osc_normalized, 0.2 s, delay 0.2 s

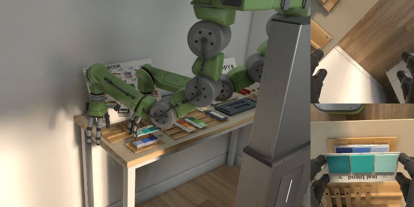R 411 200 71, 0 0 -100, -2 100 0, 116, tips 18 -66 147, 18 66 147, -18 66 147, -18 -66 147. L 454 401 90, 0 0 -100, -73 69 0, 126, tips 18 72 146, 18 -72 147, -18 -71 147, -18 71 147. Base. Camera -585 902 711, 73 -56 -39, -59 -81 4

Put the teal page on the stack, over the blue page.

[0.000, 0.001, -0.018, 0.000, 0.000, 0.000, -0.60, 0.000, 0.000, 0.000, 0.000, 0.000, 0.000, 0.000, 0.000, 0.000, 0.000, 0.000, 0.000, 0.000, 0.000, 0.000, 0.000, 0.000, 0.000, -1.00, 0.000, 0.000, 0.000, 0.000, 0.000, 0.000, 0.000, 0.000, 0.000, 0.000, 0.000, 0.000, 0.000, 0.000, 0.000]
